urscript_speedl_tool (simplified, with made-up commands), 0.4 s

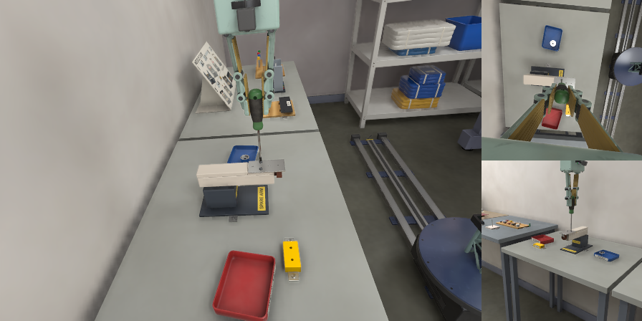R 8 262 591, 0 100 0, 99 0 -11, 30. Camera 570, -7 58 81, 99 11 0

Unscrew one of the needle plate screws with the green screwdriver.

speedl(in_tool([0.002, 0.000, 0.005, 0.01, 0.00, -1.34]), a=5)
rq_move(224)
